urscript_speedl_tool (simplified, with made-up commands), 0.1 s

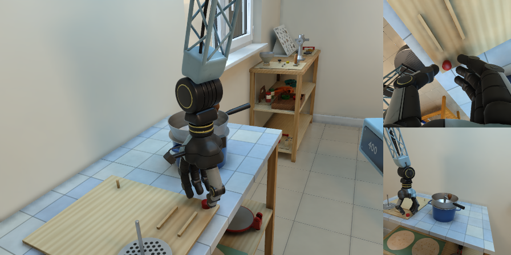R 3 468 647, 0 100 0, -46 0 89, 39, tips 0 -31 175, 30 31 177, 0 31 178, -30 31 178. Camera 520, -3 39 92, 100 7 0

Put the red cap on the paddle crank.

speedl(in_tool([-0.001, -0.005, 0.043, 0.00, 0.00, 0.00]), a=5)
rq_move(193)
set_thumb([0.000, 0.000, 0.000])
set_index([0.000, 0.000, 0.000])
set_middle([0.000, 0.000, 0.000])
set_ring([0.000, 0.000, 0.000])
